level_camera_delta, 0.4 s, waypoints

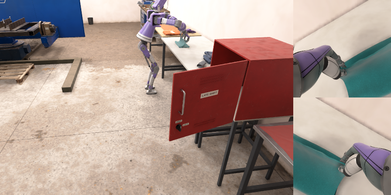R 600 849 3243, -21 97 12, 97 20 14, 0, tips 16 44 122, 21 58 125, 4 55 124, -13 52 122. L 573 849 3484, -17 97 -17, -97 -20 -14, 0, tips 15 -38 124, 21 -54 126, 4 -52 124, -13 -49 121. Base. Camera 1742, 0 50 87, 100 0 0

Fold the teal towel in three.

R513517501497500523500t501514494i499488495m501497498r500500500 L514517502497500522500t502478491i498513494m500503499r500500500
